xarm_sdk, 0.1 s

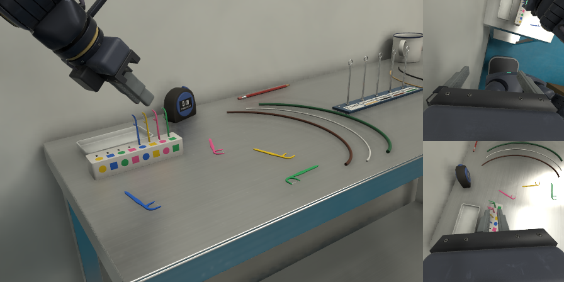R 596 40 915, 65 8 -75, 14 -99 1, 16. L 289 195 1176, 17 0 -99, 0 -100 0, 110. Camera 289 -514 1089, 58 72 -39, 76 -65 -6
right.set_servo_cartesian([596.2, 39.6, 915.0, 179.2, -41.0, 8.4])
right.set_gripper_position(125)
left.set_servo_cartesian([288.7, 194.9, 1176.2, 179.9, -9.9, 0.0])
left.set_gripper_position(850)

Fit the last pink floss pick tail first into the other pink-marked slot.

right.set_servo_cartesian([627.9, 28.5, 915.4, 180.1, -39.7, 22.2])
left.set_servo_cartesian([288.7, 194.8, 1176.2, 180.0, -9.8, -0.1])
